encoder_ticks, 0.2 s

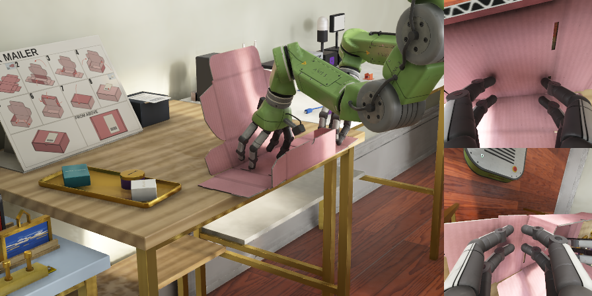R joints 12 -13 61 41 74 -122 -68, 472 -151 809, -5 54 -84, -16 83 54, 11, tips 19 -14 147, 18 13 146, -18 13 147, -18 -14 147. L joints -18 -6 29 80 27 -98 -51, 535 60 804, 36 -6 -93, 15 99 -1, 75, tips 18 46 147, 18 -45 146, -18 -46 147, -18 46 147. Torso joints 726. Base. Camera -415 1338 1316, 61 -73 -29, -77 -64 -3
2189,1901,2739,2514,2884,662,1272,11,19,-14,147,18,13,146,-18,13,147,-18,-14,147,1839,1980,2373,2963,2354,931,1472,75,18,46,147,18,-45,146,-18,-46,147,-18,46,147,726,0,0,2048

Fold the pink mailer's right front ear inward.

2136,1955,2734,2455,2857,673,1391,12,19,-15,147,18,14,146,-18,13,147,-18,-15,146,1835,1985,2350,2947,2327,971,1461,97,19,50,148,18,-63,146,-18,-46,147,-18,46,147,724,0,0,2048
